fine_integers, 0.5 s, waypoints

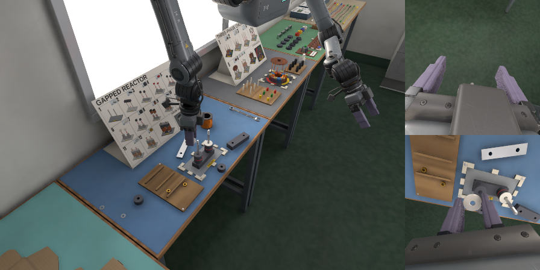R 130 -531 159, 0 -1 -100, -53 85 -1, 33. L 563 0 175, 71 1 -71, 0 -100 0, 94. Base. Camera 647 -1016 799, -52 54 -66, 73 68 -1
12975,-53069,15923,-8577,30211,-111,3318,56326,16,17465,-28985,-18,-11972,9400,0,0,0

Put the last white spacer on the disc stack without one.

13670,-50523,15726,-10196,29757,19,3063,56308,11,17482,-28992,-14,-11970,9400,4,-1,0
